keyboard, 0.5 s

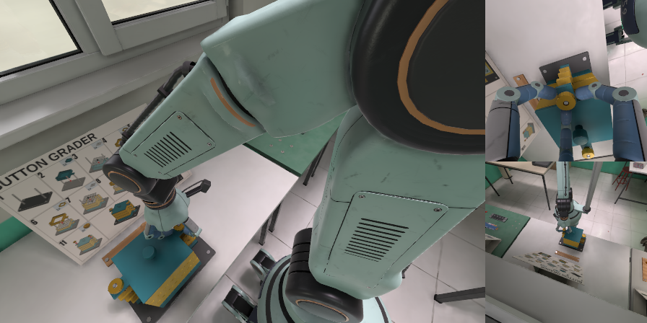R -158 487 193, 0 100 0, 5 0 -100, 32, tips 0 -24 133, 21 12 133, -21 12 133. Base. Camera 631, 0 77 64, 100 0 0

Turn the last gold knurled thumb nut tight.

> q52 x23 thumb 0 6 -2 index -7 -4 -3 middle 7 -4 -3
